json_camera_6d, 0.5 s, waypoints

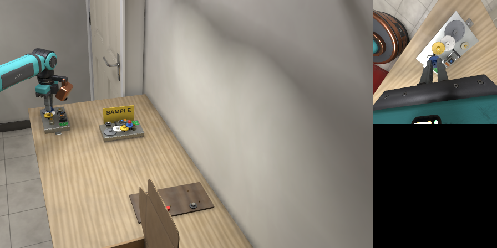R -603 -75 1706, -8 84 53, 19 -51 84, 12. Base. Camera 988, 8 -84 -53
{"arm": {"position": [-0.603, -0.075, 1.706], "rotation": [-0.977, -0.173, 0.121, 0.194, -0.507, 0.840], "gripper": 0.012}, "base": [0.000, 0.000, 0.000]}

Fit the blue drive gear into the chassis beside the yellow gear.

{"arm": {"position": [-0.602, -0.072, 1.706], "rotation": [-0.977, -0.173, 0.121, 0.194, -0.508, 0.839], "gripper": 0.000}, "base": [0.000, 0.000, 0.000]}
